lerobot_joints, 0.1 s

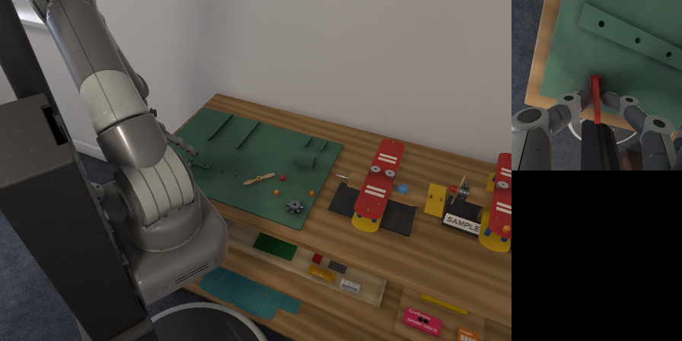R joints -94 45 -20 111 9 35 95, 189 473 806, 7 -7 -100, 75 -65 10, 14, tips 0 -20 176, 30 125 156, 0 17 178, -30 122 159. Torso joints 773. Base. Camera -50 -518 1636, 40 63 -67, 84 -55 -2
{"j1.pos": -94.2, "j2.pos": 44.8, "j3.pos": -20.1, "j4.pos": 110.7, "j5.pos": 9.1, "j6.pos": 35.4, "j7.pos": 95.1, "grip.pos": 9, "thumb_x.pos": 0.0, "thumb_y.pos": -19.6, "thumb_z.pos": 175.9, "index_x.pos": 30.3, "index_y.pos": 125.0, "index_z.pos": 156.4, "middle_x.pos": 0.0, "middle_y.pos": 17.2, "middle_z.pos": 178.0, "ring_x.pos": -30.3, "ring_y.pos": 122.2, "ring_z.pos": 159.3, "t1.pos": 772.5, "forward.pos": 0.0, "left.pos": 0.0, "turn_left.pos": 0.0}

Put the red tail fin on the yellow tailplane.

{"j1.pos": -94.2, "j2.pos": 44.8, "j3.pos": -20.1, "j4.pos": 110.7, "j5.pos": 9.1, "j6.pos": 35.4, "j7.pos": 95.1, "grip.pos": 4, "thumb_x.pos": 0.0, "thumb_y.pos": -14.7, "thumb_z.pos": 175.9, "index_x.pos": 30.3, "index_y.pos": 125.0, "index_z.pos": 156.5, "middle_x.pos": 0.0, "middle_y.pos": 12.4, "middle_z.pos": 177.9, "ring_x.pos": -30.3, "ring_y.pos": 124.8, "ring_z.pos": 156.8, "t1.pos": 772.5, "forward.pos": 0.0, "left.pos": 0.0, "turn_left.pos": 0.0}
